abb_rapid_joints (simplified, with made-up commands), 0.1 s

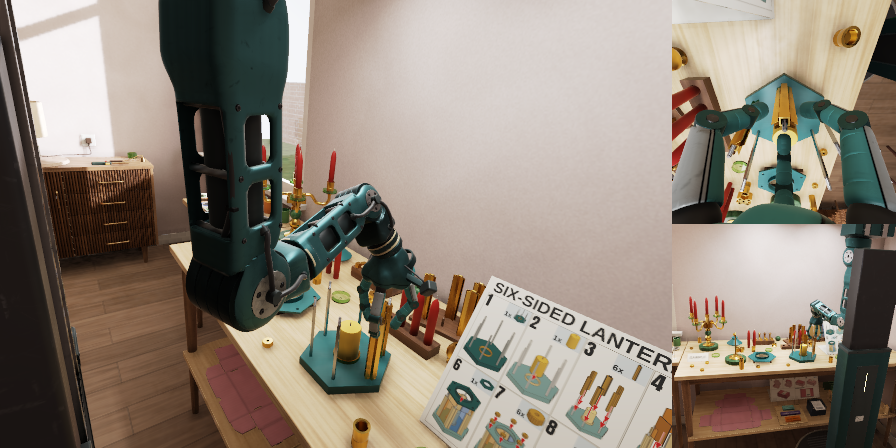R joints -19 -5 110 -30 -79 -131, 394 53 153, 0 0 -100, -86 51 0, 42, tips 0 -29 152, 25 15 152, -26 15 152. Torso joints 836. Base. Camera -57 -326 544, 61 73 -33, 78 -61 9
MoveAbsJ [-19.4,-4.6,110.2,-30.1,-79.0,-131.3], v10, fine, tool0;
g_MoveTo 41.8;
Set_thumb [0.0,-29.1,152.3];
Set_index [25.1,14.5,152.4];
Set_middle [-25.6,14.8,152.4];
Set_torso [835.7];
Set_base [0.0,0.0,0.0];

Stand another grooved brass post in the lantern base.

MoveAbsJ [-19.4,-3.4,116.5,-29.6,-85.5,-135.1], v300, fine, tool0;
g_MoveTo 42.0;
Set_thumb [0.0,-28.3,152.4];
Set_index [25.4,14.9,152.1];
Set_middle [-25.8,15.0,151.8];
Set_base [-0.1,0.0,0.0];
